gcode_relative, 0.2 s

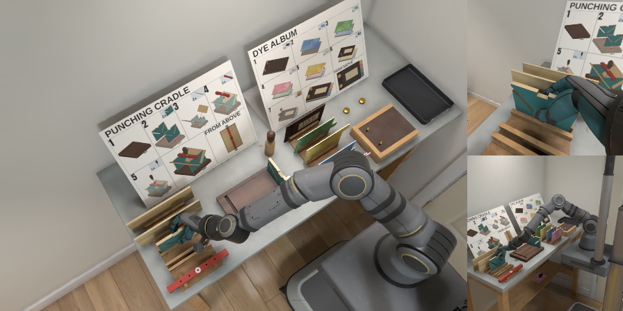R 456 472 62, 1 63 -78, 100 -1 0, 21, tips 12 23 105, 18 57 106, 3 57 105. Base. Camera 114 464 1155, 38 -22 -90, -55 -83 -3

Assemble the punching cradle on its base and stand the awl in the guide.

G91 G1 X-0.3 Y-0.4 Z0.2 A0.0 B0.0 C0.0 S19.8
M100 (thumb) 0.1 3.5 0.0
M100 (index) 0.0 -3.0 0.0
M100 (middle) 0.4 -2.4 0.5
